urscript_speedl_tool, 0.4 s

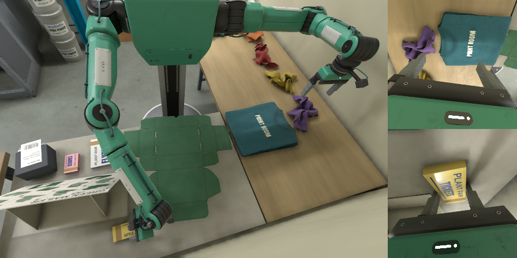R -180 848 39, -56 81 -17, 28 0 -96, 54. L 555 543 526, 0 100 0, -99 0 -13, 110. Base. Camera 863, 7 85 51, 100 -8 0

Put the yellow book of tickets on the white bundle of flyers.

speedl(in_tool([0.006, -0.012, -0.102, 0.00, 0.00, 0.00]), a=5) # right
rq_move(138) # right
speedl(in_tool([0.001, 0.000, 0.000, 0.00, 0.00, 0.00]), a=5) # left
rq_move(0) # left
set_base([0.000, 0.000, 0.000])
